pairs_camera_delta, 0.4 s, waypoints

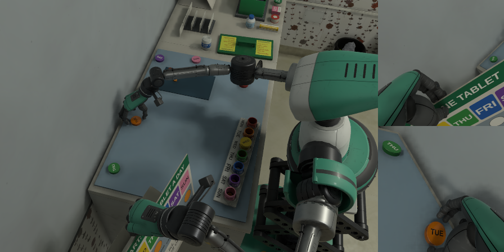R -220 -30 1456, -2 61 79, -96 22 -19, 54, tips 15 12 124, 24 81 125, 6 81 125, -10 40 66, -21 39 59. L -101 231 837, -15 55 82, 89 44 -14, 0, tips 14 -38 124, 24 -52 125, 5 -53 125, -10 -43 56, -22 -42 51. Base. Camera 1172, 2 -61 -79

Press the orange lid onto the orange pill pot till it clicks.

R: position x=+0 y=+4 z=+4 rotation rx=+0.0 ry=-0.1 rz=+0.1 grip=-16 thumb thumb_x=+0 thumb_y=+8 thumb_z=+0 index index_x=+0 index_y=-8 index_z=+0 middle middle_x=+0 middle_y=-10 middle_z=+0 ring ring_x=-1 ring_y=+0 ring_z=+0 little little_x=+0 little_y=+0 little_z=+1 | L: position x=+1 y=-1 z=-1 rotation rx=+0.0 ry=-0.1 rz=+0.1 thumb thumb_x=+0 thumb_y=-10 thumb_z=-3 index index_x=-2 index_y=+5 index_z=-3 middle middle_x=+0 middle_y=+7 middle_z=-4 ring ring_x=+0 ring_y=+0 ring_z=+0 little little_x=+0 little_y=+0 little_z=+0 | base forward=+0 left=+0 turn_left=+0.0
